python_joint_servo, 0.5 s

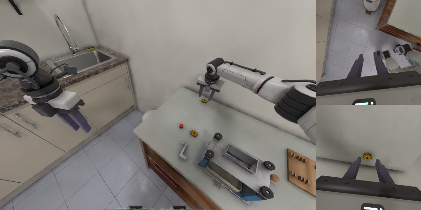R joints 82 27 -89 51 68 -74 -115, 682 -317 60, 27 -20 -94, 61 79 0, 53. L joints 113 68 -104 123 -79 91 -137, 369 291 177, 0 0 -100, -19 -98 0, 37. Torso joints 355. Base. Head 0 46. Camera 151 0 526, 70 0 -72, 0 -100 0
right.servo_j([1.428, 0.475, -1.552, 0.885, 1.192, -1.296, -2.015])
right.gripper.move(0.053)
left.servo_j([1.965, 1.187, -1.824, 2.141, -1.386, 1.588, -2.399])
left.gripper.move(0.037)
torso.move(0.355)
base.move(0.000, 0.000, 0.000)
head.move(-0.001, 0.800)

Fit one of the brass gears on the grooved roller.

right.servo_j([1.420, 0.471, -1.553, 0.867, 1.189, -1.272, -2.042])
left.servo_j([1.965, 1.187, -1.823, 2.141, -1.385, 1.588, -2.400])
head.move(-0.003, 0.800)
